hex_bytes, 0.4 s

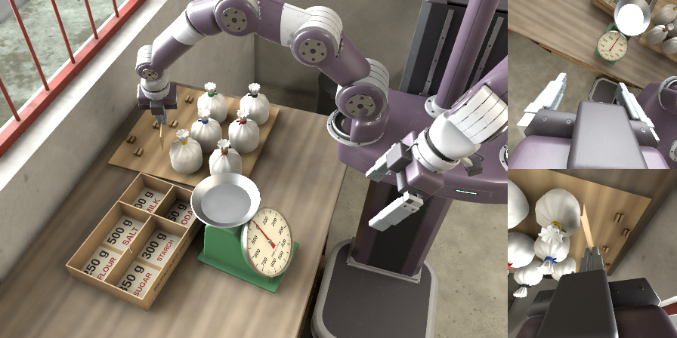R -254 912 990, -6 97 22, -100 -4 -7, 2. L 206 665 521, -46 88 5, 10 0 100, 94. Base. Camera 1862, -1 75 66, 100 1 0

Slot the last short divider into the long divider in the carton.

C698D7701765831474FFF8007FB802800800800000800800800
